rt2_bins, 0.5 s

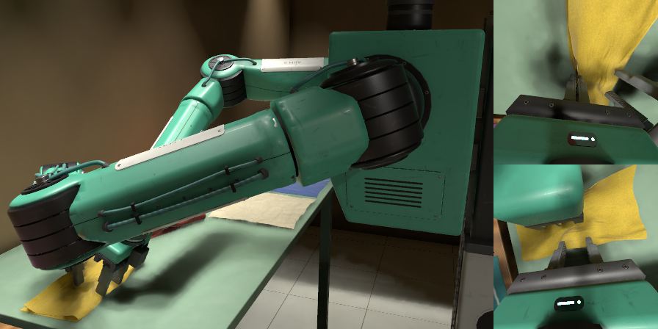R 577 155 16, 43 1 -90, 2 -100 -1, 40. L 658 160 13, -4 0 -100, -100 -2 4, 2. Base. Camera -11 852 489, 37 -89 -26, -92 -38 -1

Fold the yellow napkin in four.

0 128 128 126 128 127 128 190 128 128 128 128 128 128 247 128 128 128
